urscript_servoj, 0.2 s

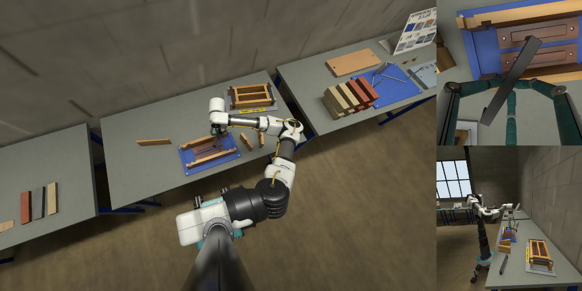R joints 59 44 -72 120 69 -97 15, 489 -153 141, 0 0 -100, 56 83 0, 18, tips 0 -17 201, 10 10 202, -10 10 202. Torso joints 519. Base. Camera 30 -26 1156, 34 -10 -93, -28 -96 0
servoj([1.0306, 0.7761, -1.2538, 2.0990, 1.1982, -1.6977, 0.2679])
rq_move(229)
set_thumb([0.000, -0.017, 0.201])
set_index([0.010, 0.010, 0.202])
set_middle([-0.010, 0.010, 0.202])
set_torso([0.519])
set_base([0.000, 0.000, 0.0000])

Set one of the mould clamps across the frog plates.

servoj([1.0518, 0.6406, -1.3011, 2.1200, 1.1831, -1.7342, 0.2202])
rq_move(252)
set_thumb([0.000, 0.000, 0.196])
set_index([0.010, 0.002, 0.200])
set_middle([-0.009, 0.001, 0.201])
set_base([0.000, 0.000, 0.0001])
